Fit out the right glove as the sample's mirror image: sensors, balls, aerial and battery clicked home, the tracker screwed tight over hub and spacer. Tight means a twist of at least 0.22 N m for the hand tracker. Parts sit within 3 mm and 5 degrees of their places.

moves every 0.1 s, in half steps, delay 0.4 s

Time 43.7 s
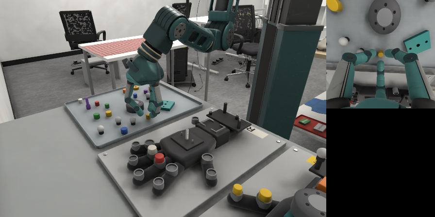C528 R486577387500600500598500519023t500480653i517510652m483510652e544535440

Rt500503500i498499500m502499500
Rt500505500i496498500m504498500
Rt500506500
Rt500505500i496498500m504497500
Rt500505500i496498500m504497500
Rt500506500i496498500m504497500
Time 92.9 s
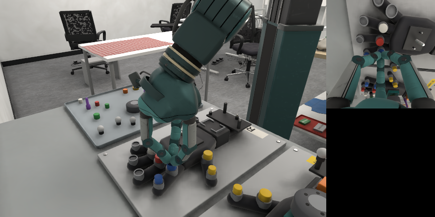C528 R501566326500600500597500522001t500493653i509505653m492505654e537508393

R502532506t500506497i494497497m507496497
R501542508t500507497m507496497
R501548508t500511496i491495496m511493494
R501550510t500511495i490494495m513493493
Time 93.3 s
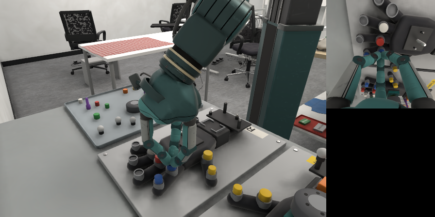C528 R501567326500600500597500522000t500493654i508504653m493504653e537508393

R501552510t500512494i489494494m514492492
R501554510t500513494i488493494m515491491
R501542508t500514493i487493493m516491490
R500520504i486492492m517490489
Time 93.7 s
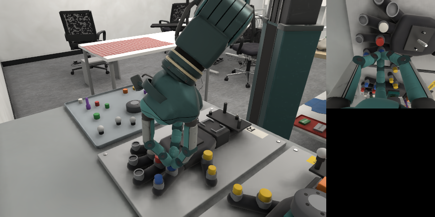C528 R502568326499600498597502523000t500493654i507504652m493504654e537507393

R498506502t500515492i485491491m518490488
R498496502t500516491i484491490m519489487
R500492504t500517490i483490489m520488486
R500492504t500518490i482490488m521488485
Rt500516490
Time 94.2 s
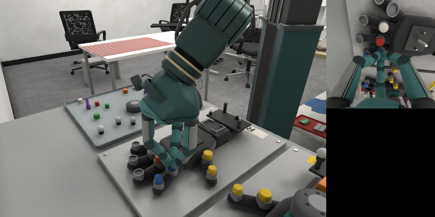C528 R501568326499600498597502522000t500494654i506504652m493504654e538508393

Rt500517490i481489487m521488485
Rt500518489i480489486m522487484
Rt500519489i479488485m523487483
hold
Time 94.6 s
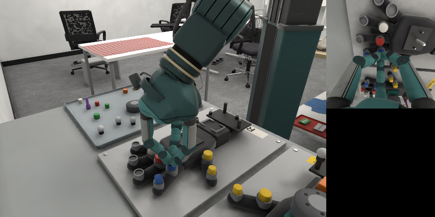C528 R501567326500600500597500522000t500494653i506503652m494504653e537508393

Rt500511492i486492490m516491488
Rt500497497i500500497m501500496
Rt500486499i511506500m489506499
Rt500486500i512507501m488507500
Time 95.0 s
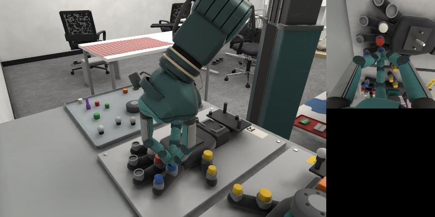C528 R501567326500600500597500522000t500494653i506503652m494504653e537508393

hold
Rm495503501
Rt500499500
R500502502t500501500
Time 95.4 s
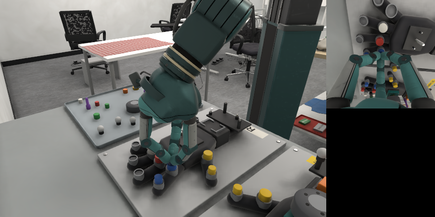C528 R501567326500600500597500522003t500489651i508505650m492505651e537508393

R500514500
R500524500
R500518500
hold
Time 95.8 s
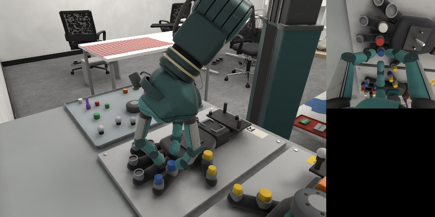C528 R501567326500600500597500522025t500479652i518510652m482510652e537508393

hold
hold
Rt500504500i496498500m504498500
hold
